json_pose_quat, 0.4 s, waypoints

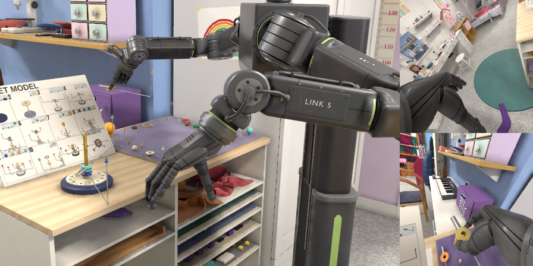R 539 -518 221, 49 3 -87, 8 -100 1, 15, tips 13 20 104, 13 57 105, 6 38 52, -8 35 47, -18 35 43. L 287 470 217, 0 0 -100, -99 -17 0, 81, tips 13 10 103, 18 -89 104, 3 -90 105, -11 -90 102, -24 -88 86. Base. Camera 294 1178 525, -5 -96 -27, -100 4 2
{"right": {"position": [0.539, -0.518, 0.221], "rotation": [0.006, -0.966, -0.038, -0.255], "gripper": 0.015, "thumb": [0.013, 0.020, 0.104], "index": [0.013, 0.057, 0.105], "middle": [0.006, 0.038, 0.052], "ring": [-0.008, 0.035, 0.047], "little": [-0.018, 0.035, 0.043]}, "left": {"position": [0.287, 0.470, 0.217], "rotation": [0.002, -0.766, 0.643, 0.000], "gripper": 0.081, "thumb": [0.013, 0.010, 0.103], "index": [0.018, -0.089, 0.104], "middle": [0.003, -0.090, 0.105], "ring": [-0.011, -0.090, 0.102], "little": [-0.024, -0.088, 0.086]}, "base": [0.000, 0.000, 0.000]}

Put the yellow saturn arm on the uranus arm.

{"right": {"position": [0.539, -0.355, 0.237], "rotation": [0.067, -0.935, -0.211, -0.278], "gripper": 0.000, "thumb": [0.014, 0.036, 0.100], "index": [0.015, 0.042, 0.101], "ring": [-0.008, 0.035, 0.048]}}
